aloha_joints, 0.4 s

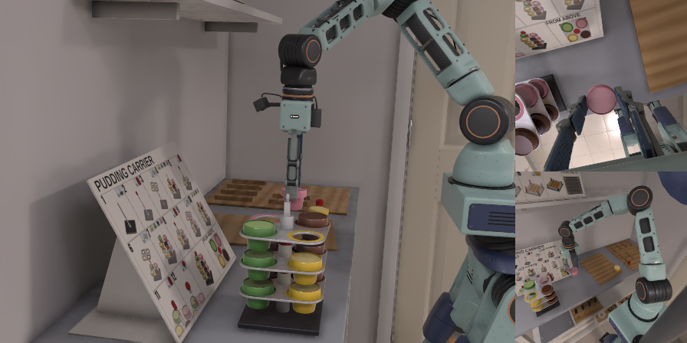R joints 26 37 65 107 -39 62 56, 453 178 192, 1 -1 -100, -2 -100 1, 53. Torso joints 407. Base. Camera 368 1407 474, 13 -97 -20, -99 -14 3
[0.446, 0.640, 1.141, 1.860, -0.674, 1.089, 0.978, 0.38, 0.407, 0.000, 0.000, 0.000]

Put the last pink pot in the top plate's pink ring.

[0.156, 0.719, 1.091, 1.582, -0.669, 1.251, 1.077, 0.31, 0.407, 0.000, 0.000, 0.000]
